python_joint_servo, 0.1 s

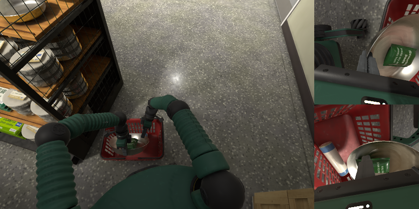R joints 5 97 16 48 10 59 -77, 486 -64 272, -35 44 -83, -81 30 50, 0. L joints 10 83 43 86 124 -62 -55, 392 68 344, -38 14 -92, 85 -33 -40, 3. Torso joints 289. Base. Head -20 57. Camera 100 -24 1262, 50 -18 -84, -34 -94 0
right.servo_j([0.093, 1.698, 0.277, 0.832, 0.181, 1.032, -1.338])
right.gripper.move(0.000)
left.servo_j([0.166, 1.449, 0.754, 1.501, 2.157, -1.087, -0.968])
left.gripper.move(0.003)
torso.move(0.289)
base.move(0.000, 0.000, 0.000)
head.move(-0.350, 1.001)

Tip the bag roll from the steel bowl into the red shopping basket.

right.servo_j([0.090, 1.715, 0.276, 0.777, 0.179, 1.068, -1.334])
left.servo_j([0.168, 1.445, 0.754, 1.507, 2.154, -1.083, -0.966])
left.gripper.move(0.000)
